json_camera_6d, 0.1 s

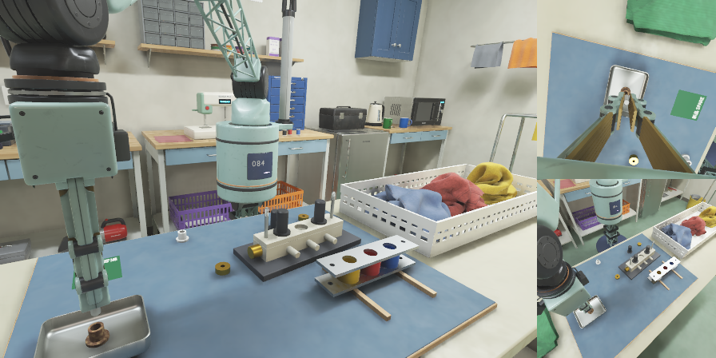R -233 144 390, -3 96 28, -56 -25 79, 11. Base. Camera 354, 3 -96 -29
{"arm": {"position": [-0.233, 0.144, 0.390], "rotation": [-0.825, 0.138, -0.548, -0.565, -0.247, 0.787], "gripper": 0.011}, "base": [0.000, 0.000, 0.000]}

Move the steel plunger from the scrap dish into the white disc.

{"arm": {"position": [-0.229, 0.129, 0.415], "rotation": [-0.825, 0.142, -0.547, -0.565, -0.251, 0.786], "gripper": 0.008}, "base": [0.000, 0.000, 0.000]}
